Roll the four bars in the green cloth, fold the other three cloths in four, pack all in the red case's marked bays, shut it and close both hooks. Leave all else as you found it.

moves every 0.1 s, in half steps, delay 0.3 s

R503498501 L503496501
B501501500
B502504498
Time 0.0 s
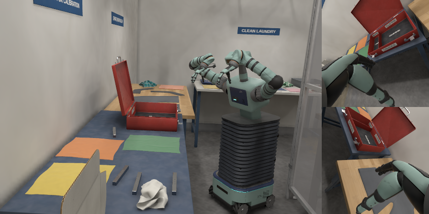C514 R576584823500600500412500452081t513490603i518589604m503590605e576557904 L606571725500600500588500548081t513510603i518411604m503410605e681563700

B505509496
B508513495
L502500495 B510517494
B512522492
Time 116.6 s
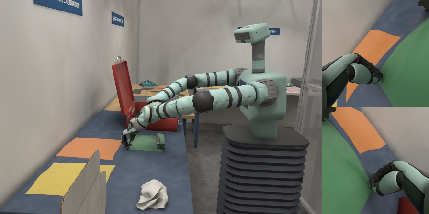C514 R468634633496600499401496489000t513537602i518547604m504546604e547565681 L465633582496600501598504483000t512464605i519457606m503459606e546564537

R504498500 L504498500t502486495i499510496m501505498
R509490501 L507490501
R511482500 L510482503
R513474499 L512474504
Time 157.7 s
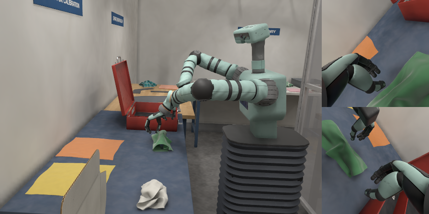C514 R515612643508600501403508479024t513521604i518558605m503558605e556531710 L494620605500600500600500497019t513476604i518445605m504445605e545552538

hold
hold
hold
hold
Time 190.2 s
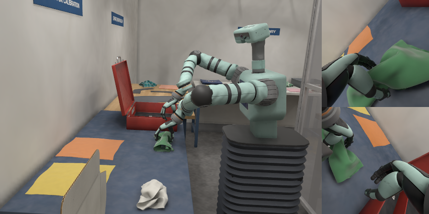C514 R515612643508600501403508478024t513521604i518558605m503558605e556531709 L509630604498600500599502510058t513496604i518425605m503425605e545558538

L499466487500508496500
L498466473500510494500t500497500i500503500m500503500
L494464453501514491500t500495500i500504500m500501500
L491464439500518489500t501486500i499509500m500504500e535474441
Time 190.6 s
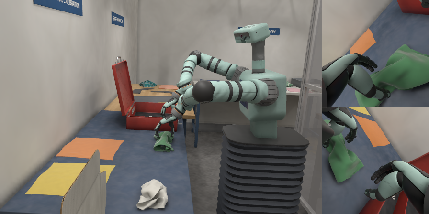C514 R515612643508600501403508478024t513521604i518558605m503558605e556531709 L509623604499600500600501508059t512497604i518425605m503424605e546553536

L490466431500520489500t500497500i500503500m500504500e541470441
L490468431500520489500t500491500i500507500m500505500e541476447
L489470440498516490500t500502500i500501500m500502500e533488459
L492478454499512492500t500496500i500503500m500501500e525494471
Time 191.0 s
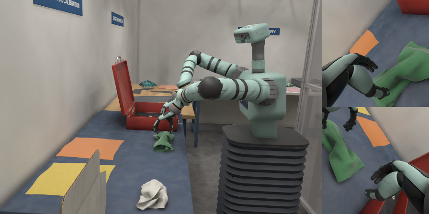C514 R515612643508600501403508478024t513521604i518558605m503558605e556531710 L508616594506600500600494497050t513491604i518430605m503427605e551548525

L497486475499508496500t500503500i500498500m500502500
hold
Lm500501500
L503498501
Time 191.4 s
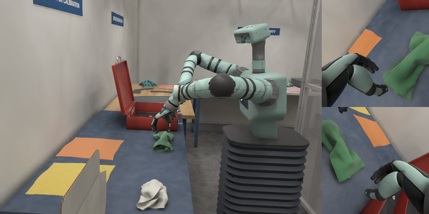C514 R515612642508600501403508479024t513521604i518558605m503558605e556531709 L506611581513599498598487484042t513487605i518434605m504431605e559544515

hold
hold
hold
hold
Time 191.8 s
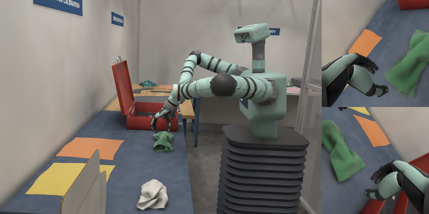C514 R515612643508600501403508478024t513521604i518558605m503558605e556531709 L505610580513599498598487483043t513488605i518432605m504432605e560544515

hold
hold
hold
hold
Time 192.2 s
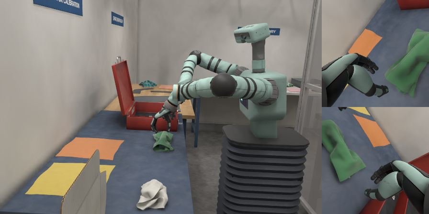C514 R515612642508600501403508478024t513521604i518558605m503558605e556531709 L505610580513599498598487483044t513488605i518432605m504432605e560544515

hold
hold
hold
hold
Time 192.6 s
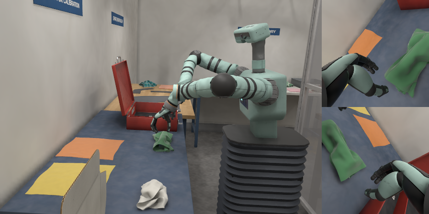C514 R515612642508600501403508479024t513521604i518558605m503558605e556531709 L505610580513599497598487483044t513488605i518432605m504432605e560544515

hold
hold
hold
hold
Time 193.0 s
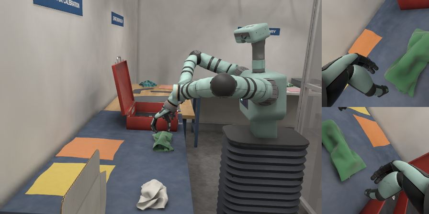C514 R515612642508600501403508479024t513521604i518558605m503558605e556531709 L505610580513599497598487483044t513488605i518432605m504432605e560544515

hold
hold
hold
hold
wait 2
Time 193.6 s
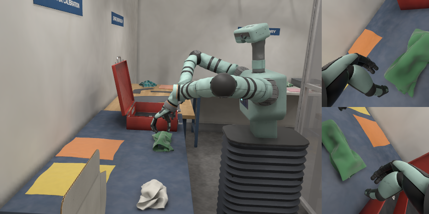C514 R515612642508600501403508479024t513521604i518558605m503558605e556531709 L505610580513599497598487483044t513488605i518432605m504432605e560544515

hold
hold
hold
hold
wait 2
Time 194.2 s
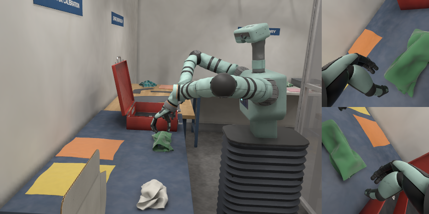C514 R515612642508600501403508478024t513521604i518558605m503558605e556531709 L505610580513599497598487483044t513488605i518432605m504432605e560544515

hold
hold
hold
hold
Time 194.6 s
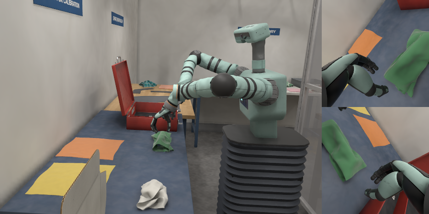C514 R515612642508600501403508479024t513521604i518558605m503558605e556531709 L505610580513599497598487483044t513488605i518432605m504432605e560544515

hold
hold
hold
hold
hold
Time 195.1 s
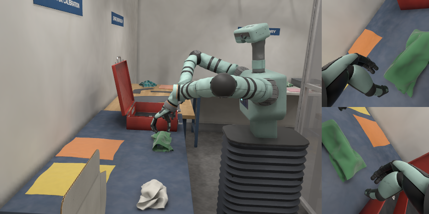C514 R515612642508600501403508478024t513521604i518558605m503558605e556531709 L505610580513599497598487483044t513488605i518432605m504432605e560544515

hold
hold
hold
hold
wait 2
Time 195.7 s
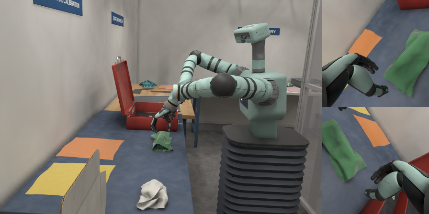C514 R515612642508600501403508479024t513521604i518558605m503558605e556531709 L505610580513599497598487483044t513488605i518432605m504432605e560544515

hold
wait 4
L500498496501506502500
L499500492501512504500
L498502490500516506500
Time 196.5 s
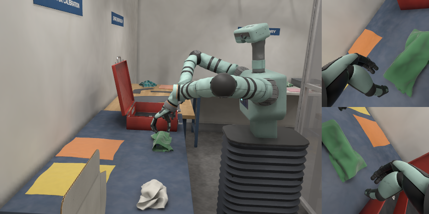C514 R515612642508600501403508479024t513521604i518558605m503558605e556531709 L505610580513599497598487483044t513488605i518432605m504432605e560544515

L499504487501518508500
L499506486504518509500
L497506486504520509500
L496506484504524509500
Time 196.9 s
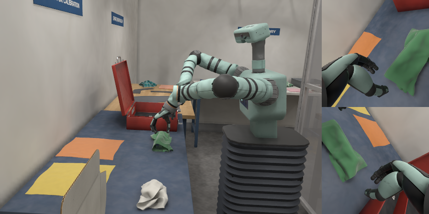C514 R515612643508600501403508478024t513521604i518558605m503558605e556531709 L505611579511599497597489477044t513488605i518432605m504432605e562545513

L495506483504526511500
L494508481506526510500
L496508478506526510500
L496508478506528510500
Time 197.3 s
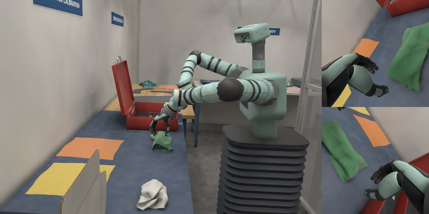C514 R515612642508600501403508478024t513521604i518558605m503558605e556531709 L503613575503600498592497460044t513488605i518432605m504432605e566547508

L496510478508530510500
L494510479509530512500
L493510477509530512500
L493510477508530510500
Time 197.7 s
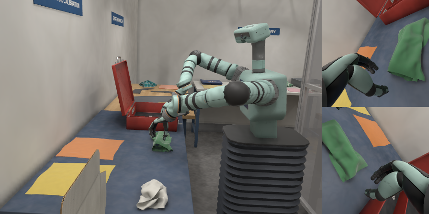C514 R515612642508600501403508478024t513521604i518558605m503558605e556531709 L502615570495600503581506442044t513488605i518432605m504432605e571549504

L493510477510530509500
L493510477510532509500
L493510477512532508500
L494508479512530508500
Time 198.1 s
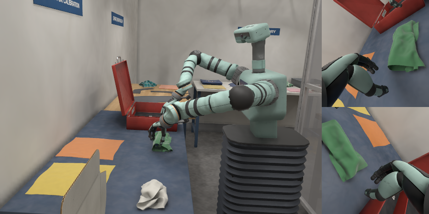C514 R515612642508600501403508478024t513521604i518558605m503558605e556531709 L499618565490599512566516426044t513488605i518432605m504432605e574553502

L492508480512530508500
L492508480513530506500
L492508480513528506500e483556522
L494508481510526504500e481556527
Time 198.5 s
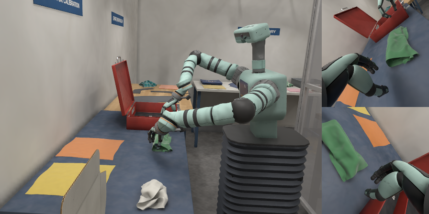C514 R515612642508600501403508479024t513521604i518558605m503558605e556531709 L497621560488597523546526415044t513488605i518432605m504432605e575565501

L495510483510524503500e475548534
L494508485510524503500e471540540
L494506485510522503500e465532542
L495504487507520501500e462524545
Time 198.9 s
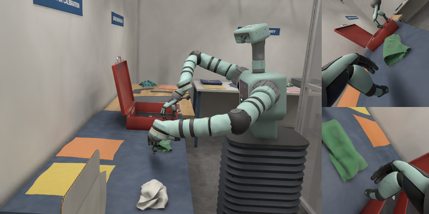C514 R515612642508600501403508479024t513521604i518558605m503558605e556531710 L495623555490593535525536410044t513488605i518432605m504432605e573576505

L495504487506518500500e460518551
L496502489504516500500e459514553
L498502494504514500500e462508550
L502500499
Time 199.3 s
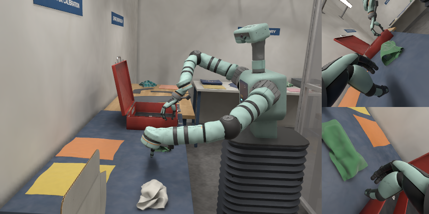C514 R515612642508600501403508479024t513521604i518558605m503558605e556531709 L494625552495590544509544411044t513488605i518432605m504432605e566583513

L503498501
hold
hold
hold
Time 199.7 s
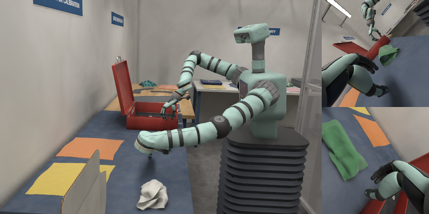C514 R515612642508600501403508479024t513521604i518558605m503558605e556531709 L493627550499588548500548412044t513488605i518432605m504432605e560586521

hold
L504494505
hold
hold
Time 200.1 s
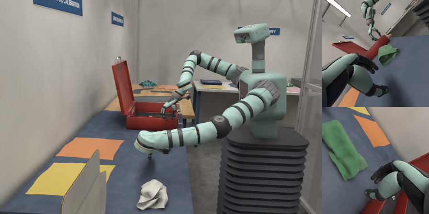C514 R515612642508600501403508479024t513521604i518558605m503558605e556531709 L493627550499588547501547412044t513488605i518432605m504432605e560585521

hold
hold
hold
hold
hold
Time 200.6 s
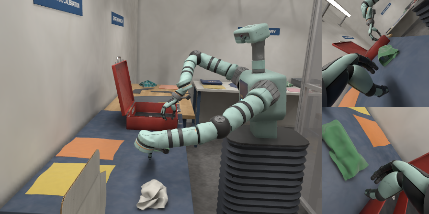C514 R515612642508600501403508479024t513521604i518558605m503558605e556531709 L493626550499588547501547412044t513488605i518432605m504432605e560585521

hold
hold
hold
hold
hold
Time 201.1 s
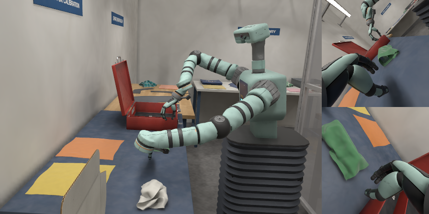C514 R515612642508600501403508479024t513521604i518558605m503558605e556531709 L493626550499588547501547412044t513488605i518432605m504432605e560585521

hold
hold
hold
hold
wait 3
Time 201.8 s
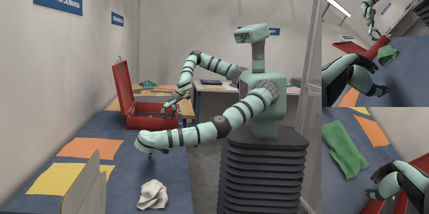C514 R515612642508600501403508479024t513521604i518558605m503558605e556531709 L493626550499588547501547412044t513488605i518432605m504432605e560585521

hold
hold
hold
hold
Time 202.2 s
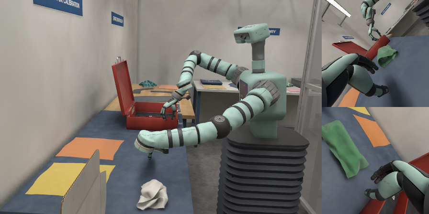C514 R515612642508600501403508479024t513521604i518558605m503558605e556531709 L493626550499588547501547412044t513488605i518432605m504432605e560585521

hold
hold
hold
hold
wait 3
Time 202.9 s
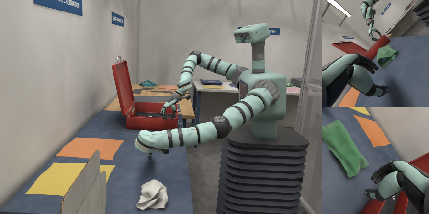C514 R515612642508600501403508479024t513521604i518558605m503558605e556531709 L493626550499588547501547412044t513488605i518432605m504432605e560585521

hold
hold
hold
hold
